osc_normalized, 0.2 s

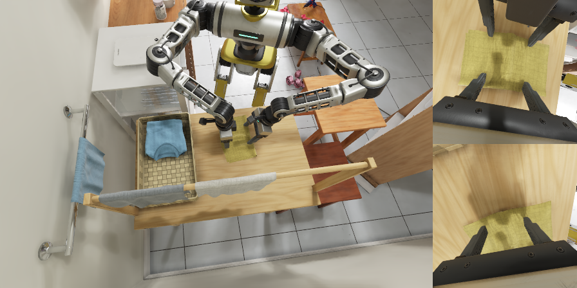R 441 1 39, -3 7 -100, -93 -37 0, 78. L 396 94 40, 16 -40 -90, -93 -37 0, 78. Base. Camera 829 60 885, -38 -10 -92, -26 97 0

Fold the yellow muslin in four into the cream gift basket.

[-0.013, 0.004, -0.040, 0.000, 0.000, 0.000, -0.41, -0.006, -0.003, -0.041, 0.000, 0.000, 0.000, -0.42, 0.000, 0.000, 0.000]
